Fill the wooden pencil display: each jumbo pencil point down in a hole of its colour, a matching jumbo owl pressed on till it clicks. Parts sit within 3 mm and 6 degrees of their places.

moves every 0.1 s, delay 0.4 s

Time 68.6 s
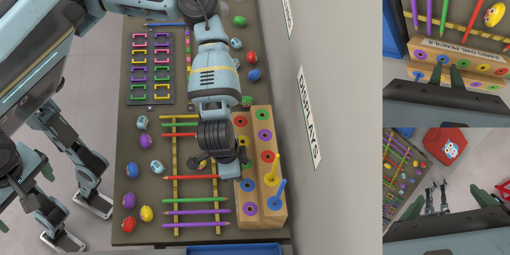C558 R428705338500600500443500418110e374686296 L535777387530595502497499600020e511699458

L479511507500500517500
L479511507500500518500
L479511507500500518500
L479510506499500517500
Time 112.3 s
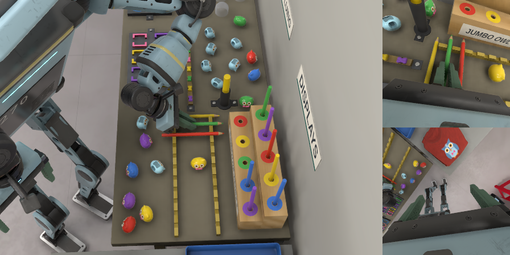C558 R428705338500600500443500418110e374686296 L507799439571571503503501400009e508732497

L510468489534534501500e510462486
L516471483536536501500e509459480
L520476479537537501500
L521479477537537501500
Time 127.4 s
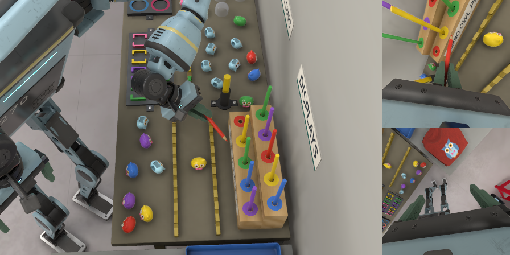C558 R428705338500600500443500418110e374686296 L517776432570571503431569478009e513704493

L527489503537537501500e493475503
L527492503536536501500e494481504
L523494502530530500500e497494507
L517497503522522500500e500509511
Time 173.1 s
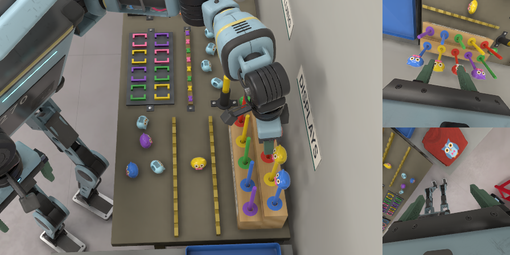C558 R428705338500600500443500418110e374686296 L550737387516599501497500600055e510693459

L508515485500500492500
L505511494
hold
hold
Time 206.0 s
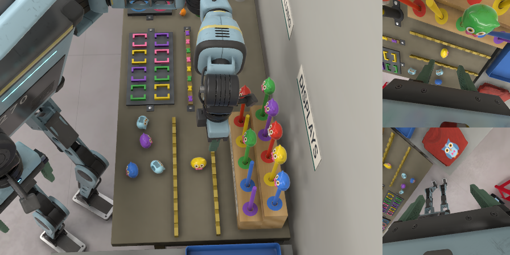C558 R428705338500600500443500418110e374686296 L518760405494600504509505401055e514705480

L458528518498495504500
L458528518498495504500
L459527518498495504500e496515512
L466523515499496503500
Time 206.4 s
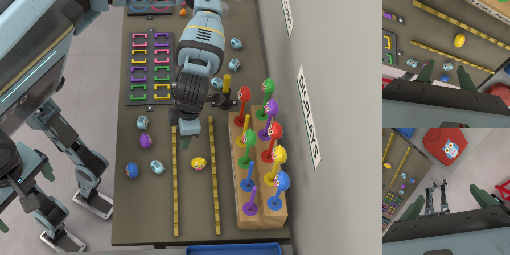C558 R428705338500600500443500418110e374686296 L499772413488599500518502402055e513712490

L476516511499497502500
L488508505499498502500
L496503502
hold
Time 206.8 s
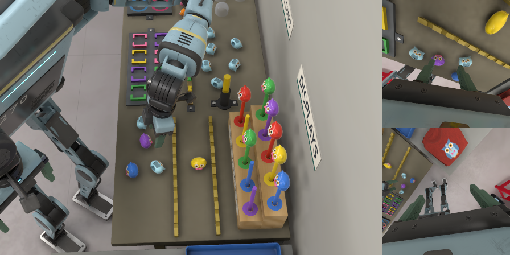C558 R428705338500600500443500418110e374686296 L478786422482598496526501404055e511719496

hold
L500510500
L500519500500501500500
L500522500
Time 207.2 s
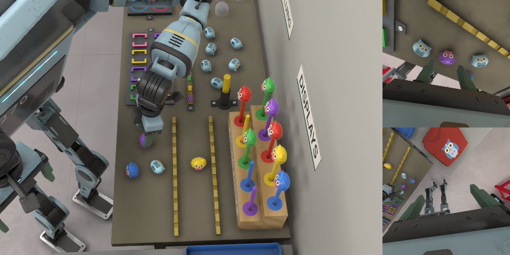C558 R428705338500600500443500418110e374686296 L471791425480598494529501404055e510722498

L501518500
L500511500
L500505500500500499485
hold
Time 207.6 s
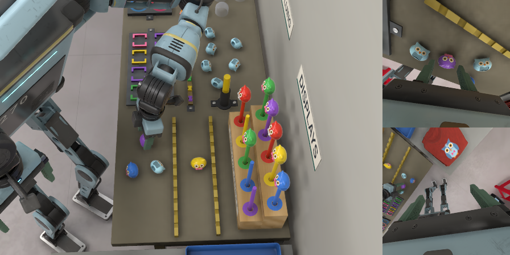C558 R428705338500600500443500418110e374686296 L471795425479598495529501404055e510724498

hold
hold
L500498500
L500486500500501500500
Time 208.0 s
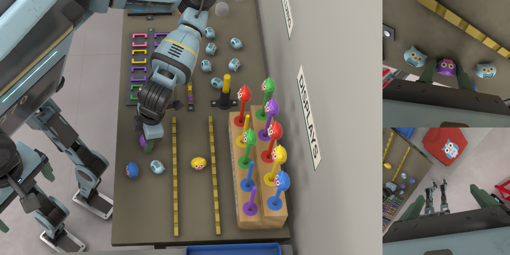C558 R428705338500600500443500418110e374686296 L471800425480598495528501404044e509727497

L501473499499505500500e504483500
L506462495497520497500
L513456490495537494500
L522460482494544492500
L531467476495545492500
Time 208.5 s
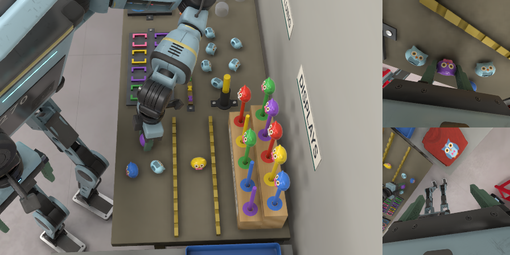C558 R428705338500600500443500418110e374686296 L471799425480598495528501404043e510726498

L535472473496546493500e504479479
L536473471496546493500e503480478
L536474471497546492500e502483477
L536474471498547492500e501485475
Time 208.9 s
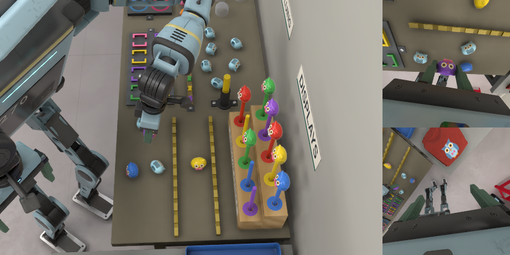C558 R428705338500600500443500418110e374686296 L477780420486599496481493402043e512715494

L536473471499547493500e500485476
L536474472500546493500e499486475
L537474472501546493500e498486474
L536473471502546493500e496485472
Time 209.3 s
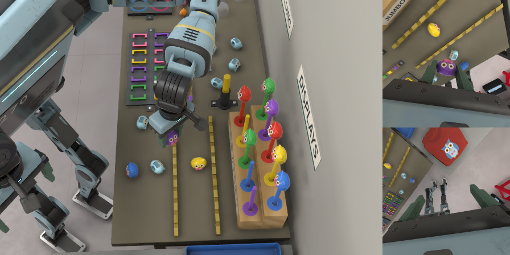C558 R428705338500600500443500418110e374686296 L491770410493600497428493431043e514707484

L535473472503546493500
L535474472504545494500
L534477473505544494500
L533476474505543494500
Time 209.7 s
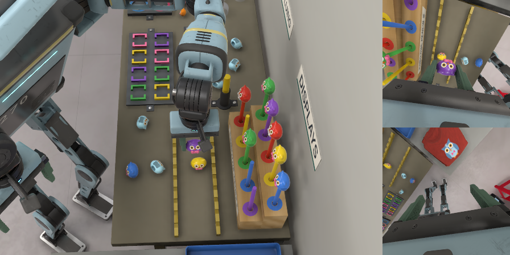C558 R428705338500600500443500418110e374686296 L509757395502600499400502504043e513701473

L533480474506541494500
L534485474506539495500
L532489475506536495500
L528493478506531495500
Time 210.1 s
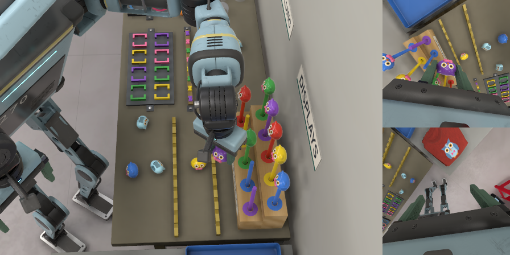C558 R428705338500600500443500418110e374686296 L523746385509600500420507560043e510695459

L521497483505523496500
L511500492502512498500
L503501498
hold
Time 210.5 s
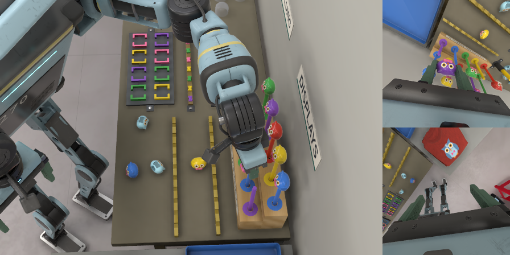C558 R428705338500600500443500418110e374686296 L539738372517599501476503597043e504692443

hold
L496513500
L493525500500500500490
L495532500
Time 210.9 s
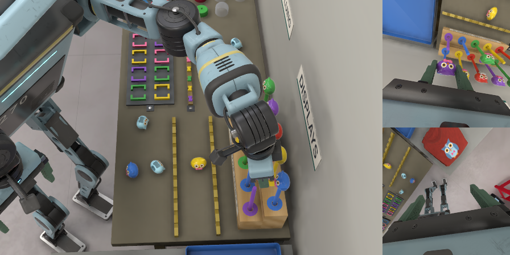C558 R428705338500600500443500418110e374686296 L545737367520598501497499600043e499692435

L498533499
L499526500
L499515500
L500506500
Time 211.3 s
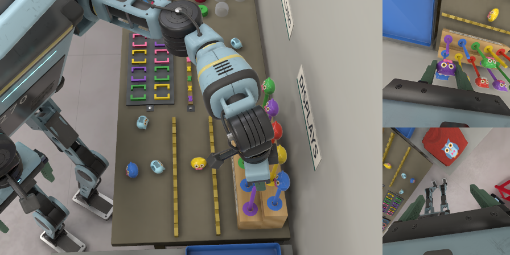C558 R428705338500600500443500418110e374686296 L543742367520598501497499600043e501694437

hold
L500500500
hold
L500501500
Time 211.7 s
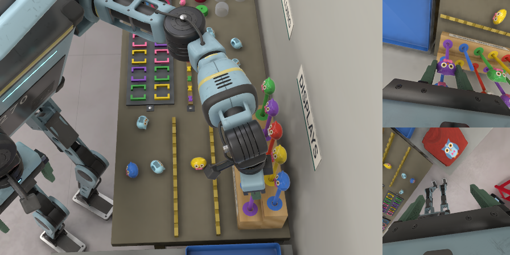C558 R428705338500600500443500418110e374686296 L542753367520598501497499600043e502700438

L502506500
L504512500
L503515500
L501517500
L501518501501500500500
hold
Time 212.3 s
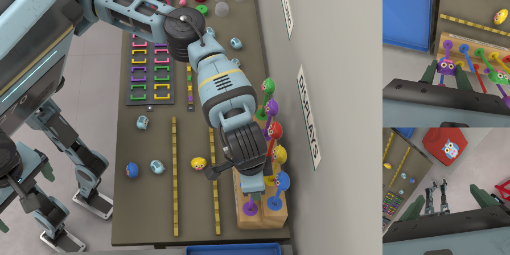C558 R428705338500600500443500418110e374686296 L542754367520598501497500600043e502701438

L502517501
hold
L501517501
L501515501
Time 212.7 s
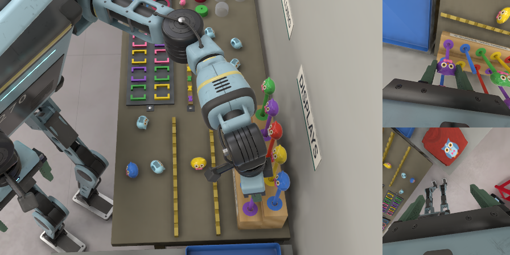C558 R428705339500600500443500418110e374686296 L543756367521598500497500600043e502702437

L501507501
L501499501
L501498500500500502500
L499499500500500502512
L498500500500500502500
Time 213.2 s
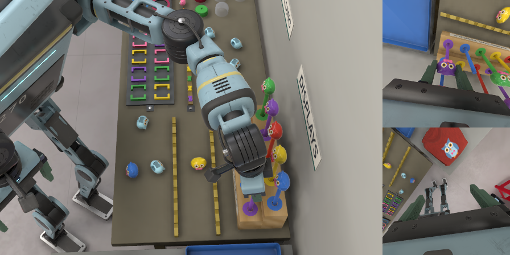C558 R428705339500600500443500418110e374686296 L543756367522598501497500600043e502702437

L499500500
hold
L498500500
L487499500
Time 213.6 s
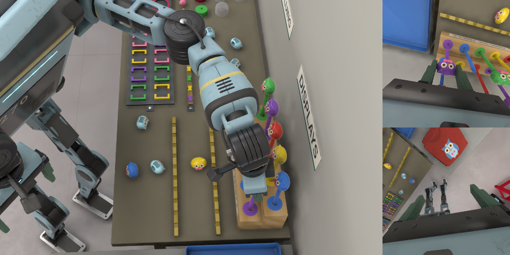C558 R429705338500600500443500418110e374686296 L543756367519598502497499600044e502701437

L473497500
L460500503499498501500
L453505508499497503500
L453514515500497504500
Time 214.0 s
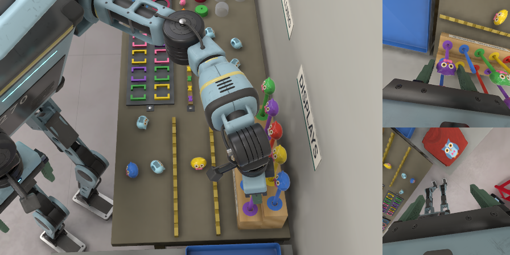C558 R428705338500600500443500418110e374686296 L543756367518598502497499600055e501701437

L455521520500497504500
L457525522500496504500e509508521
L458526523500496504500
L458526523500497504500
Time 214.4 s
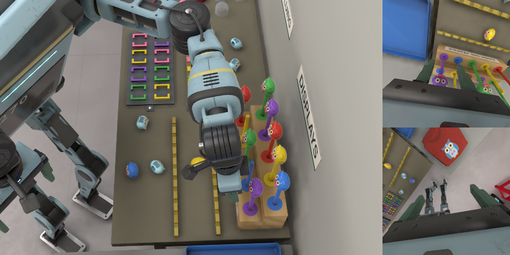C558 R428705338500600500443500418110e374686296 L527756369517599501495500600055e505700444

L458525523500497504500
L458525523500496504500
L459525522500496504500
L458525522500497504500
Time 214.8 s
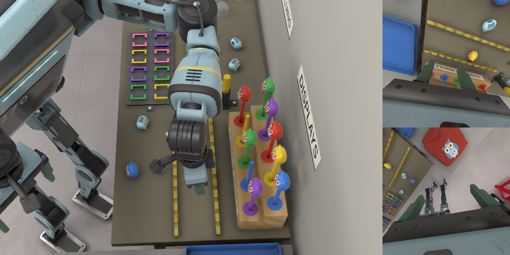C558 R428705338500600500443500418110e374686296 L508766378512599501490500599055e509704454

L458525522500497503500
L458525522500497503500e499515503
L460523521500497504500e498516501
L467519518500497503500e498515501
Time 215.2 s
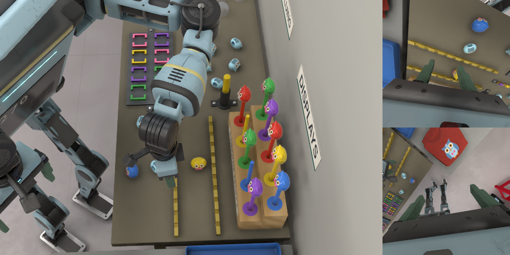C558 R428705338500600500443500418110e374686296 L489777388507600501484500599055e511711459

L475515513500498502500e498512499
L487507506
L496503502
hold
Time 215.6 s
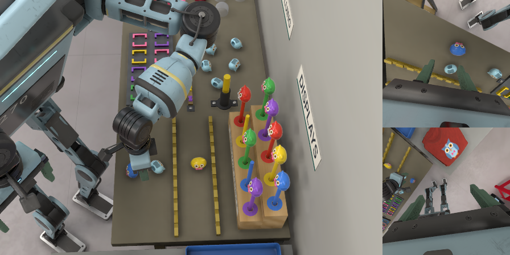C558 R428705338500600500443500418110e374686296 L470787398502600501480499598055e511718461

hold
L500509500
L500519500
L500521500
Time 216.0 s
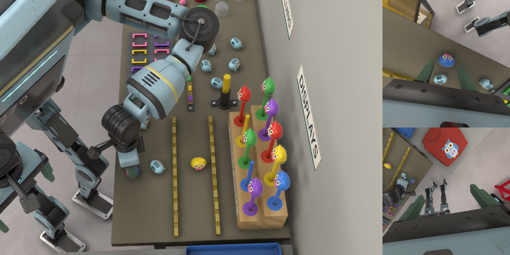C558 R428705338500600500443500418110e374686296 L464791401500600501478499597055e510721460

L500518500
L500511500
L500505500
hold
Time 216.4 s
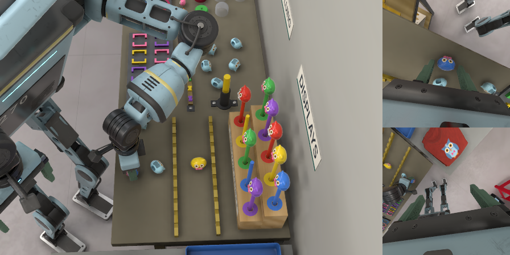C558 R428705338500600500443500418110e374686296 L464797401500600501478499598055e509723460

hold
L500499500500500500485
hold
hold
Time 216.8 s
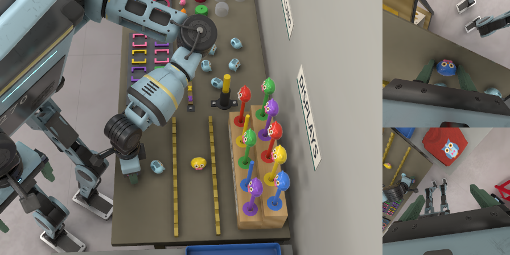C558 R428705338500600500443500418110e374686296 L463801401500600501478499598055e509726460

hold
L500498500
L500486500
L502472500
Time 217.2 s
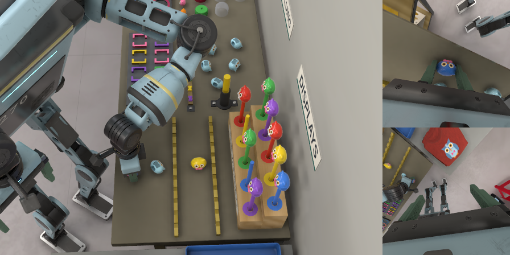C558 R428705338500600500443500418110e374686296 L463801401500600501478499598043e509726460

L508460499500502500500
L516455496500503500500
L528458494500503500500
L538465492500503500500
L542469491500503501500e504477513
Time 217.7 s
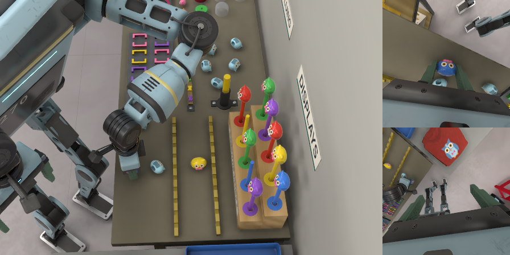C558 R428705338500600500443500418110e374686296 L464794401500600501478499598043e510723461

L544470490500503500500
L545469490500502500500
L544470491500502500500
L544470490500503499500
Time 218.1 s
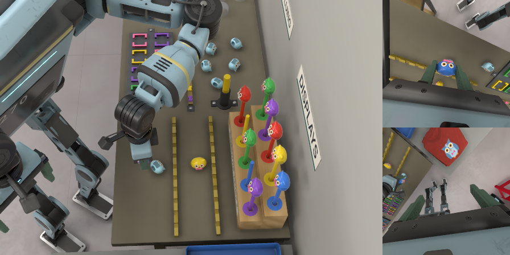C558 R428705338500600500443500418110e374686296 L475776399500600500482500598043e512712466

L544470490500503499500
L544470490500503500500
L544471491500503500500
L544471491500503499500
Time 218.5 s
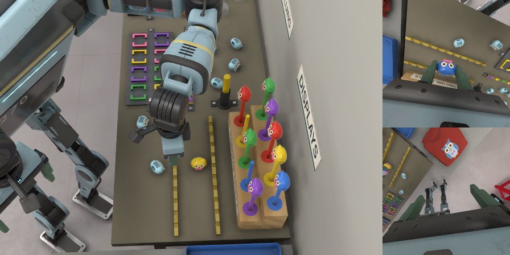C558 R428705338500600500443500418110e374686296 L495763395499600501486499599043e513704469

L544471490500503499500
L546475489500503499500
L547481489500503499500
L541489491
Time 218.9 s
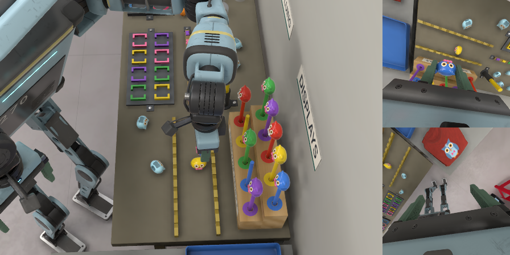C558 R428705338500600500443500418110e374686296 L515749390499600501491499600043e512699467

L531496493500501499500
L517499497
L505500499
hold
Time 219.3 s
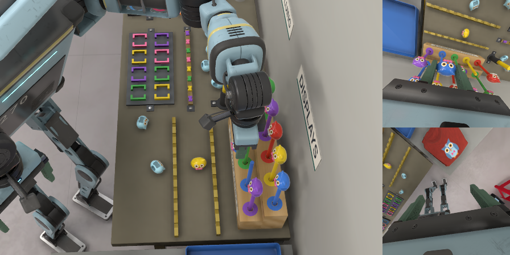C558 R428705338500600500443500418110e374686296 L535738386499600501496499600043e510694457

hold
L497513500500501500500
L495525500500501500490
L496533500
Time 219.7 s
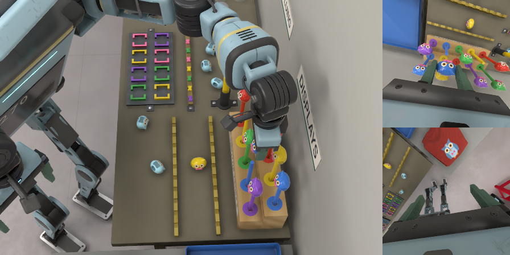C558 R428705338500600500443500418110e374686296 L544737384499600501496499600043e507693451

L498533500
L499526500
L499515500
L499506500
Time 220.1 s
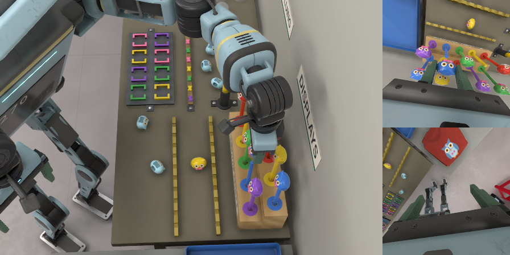C558 R428705338500600500443500418110e374686296 L542743384500600501497499600043e508696452

L500502500
hold
hold
L501506500
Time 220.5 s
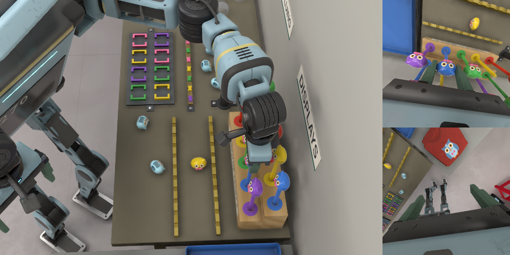C558 R428705338500600500443500418110e374686296 L542754384500600501497499600043e509702454

L502513500
L502515500
L501517500
L501518500
hold
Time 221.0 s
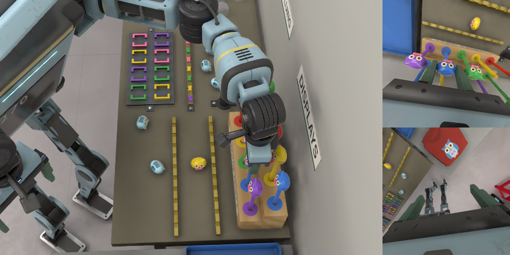C558 R428705338500600500443500418110e374686296 L542755384500600501497499600043e509702454

hold
hold
L501507501
L501499501
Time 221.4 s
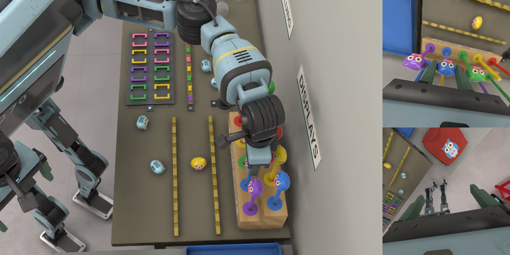C558 R428705339500600500443500418110e374686296 L542756384500600500497500600043e509703453

L501498501500500502500
L499499500500500502512
hold
hold
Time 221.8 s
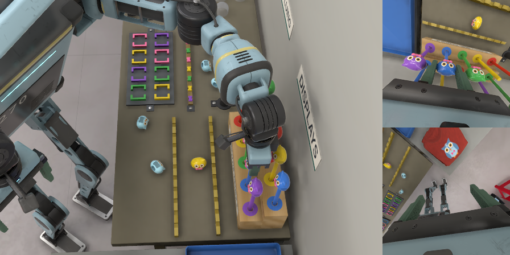C558 R428705338500600500443500418110e374687296 L542756384500600500497500600043e509703453

hold
L499500500
L487498500e502495507
L474498500500496500494
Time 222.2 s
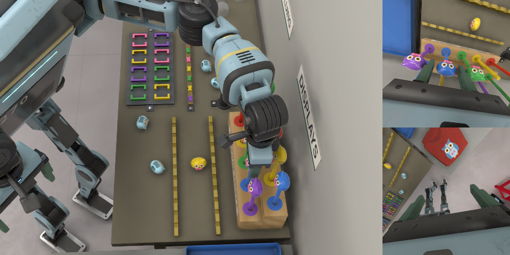C558 R428705338500600500443500418110e374686296 L542756384498600501498499600055e509703453

L467503505500482500500
L464511509501468500500
L468522515501460500500
L475534521500455500500
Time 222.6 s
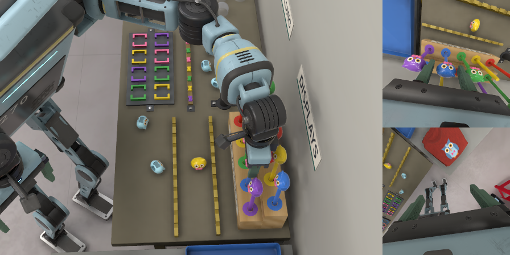C558 R429705338500600500443500418110e374686296 L539756384498600501498499600055e509702454

L480541525500453500500
L482542526501452500500
L482542526501452500500e502516523
L481541526500453500500e501515523
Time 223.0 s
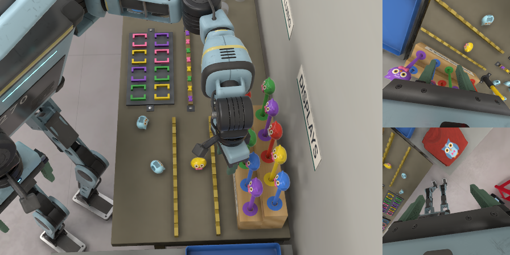C558 R428705338500600500443500418110e374686296 L526759387499600501465499594049e512704463

L483536522500459500500
L488528517500467500500
L493517510500479500500
L497507504
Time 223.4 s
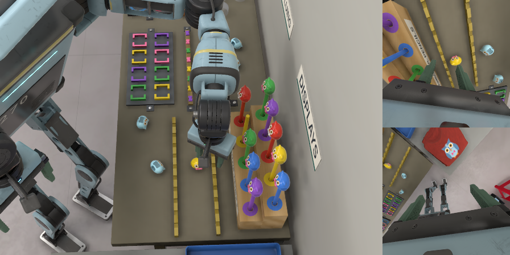C558 R428705338500600500443500418110e374686296 L516779399499600501408499539049e513712474

hold
L500500500500500500500
hold
hold
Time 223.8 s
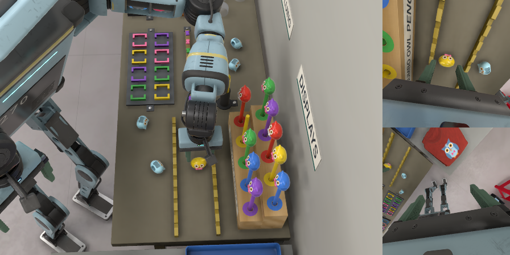C558 R428705338500600500443500418110e374686296 L511790407499600501400499493049e513718481

L500506500500501500500
L500515500500503500500
L500520500500503500500
L500520500
L501515500
